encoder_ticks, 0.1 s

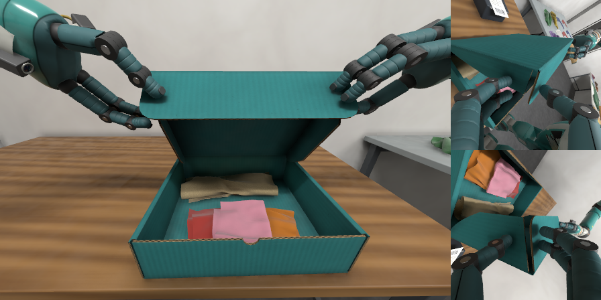R joints 88 90 -90 112 -17 42 52, 425 -171 1051, 10 86 -50, -63 45 64, 39, tips 0 -29 145, 12 28 146, -12 25 146. L joints 57 79 -46 121 -60 42 -76, 414 107 1049, 16 -83 -54, -50 -54 68, 40, tips 0 29 146, 12 -29 147, -12 -28 147. Torso joints 482. Base. Head 0 24. Camera 200 0 1073, 91 0 -40, 0 -100 0
3051,3076,1022,3319,1851,2529,2645,39,0,-29,145,12,28,146,-12,25,146,2694,2944,1530,3421,1369,2521,1183,40,0,29,146,12,-29,147,-12,-28,147,482,0,0,2048,2048,2319

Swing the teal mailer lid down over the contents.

3038,3083,1021,3343,1832,2505,2620,38,0,-30,145,12,29,146,-12,21,147,2680,2947,1527,3440,1347,2509,1163,40,0,29,146,12,-27,147,-12,-29,147,482,0,0,2048,2048,2319
